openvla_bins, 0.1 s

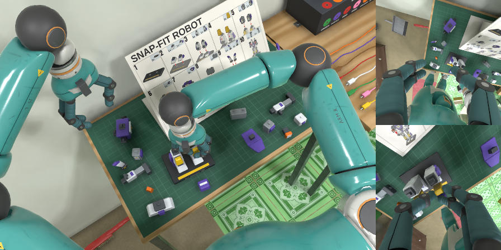R 18 71 869, 18 45 87, 98 -6 -18, 6, tips 0 -13 145, 12 15 147, -12 6 144. L -200 -31 691, 11 49 86, 73 -63 27, 49, tips 0 34 145, 12 -32 147, -12 -32 147. Base. Camera 898, -12 -47 -88

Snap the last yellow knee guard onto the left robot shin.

128 128 130 129 129 127 0 128 128 128 128 128 128 128 128 128 128 128 128 128 128 128 99 128 128 128 128 128 128 128 128 128 128 128 128
